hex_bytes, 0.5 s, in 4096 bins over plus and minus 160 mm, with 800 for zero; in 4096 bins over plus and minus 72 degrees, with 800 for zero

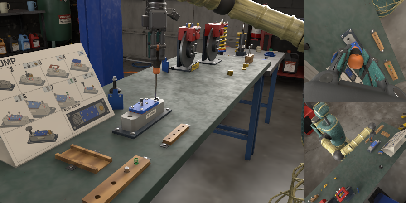R 15 209 1017, 0 100 0, 16 0 -99, 31. Camera 453, 0 36 93, 100 0 0

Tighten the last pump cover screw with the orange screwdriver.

7FD81381F806800C4ECB9
